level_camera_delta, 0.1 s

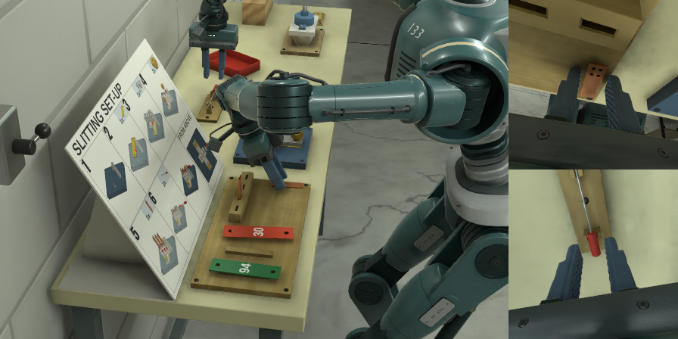R -88 809 1788, -1 100 0, -99 -1 14, 25. L 63 865 1394, 45 89 -5, 10 0 99, 28. Base. Camera 891, 1 52 86, 100 -1 0

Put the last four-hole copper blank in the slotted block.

R500500500 L500501500501500501480 B500500500
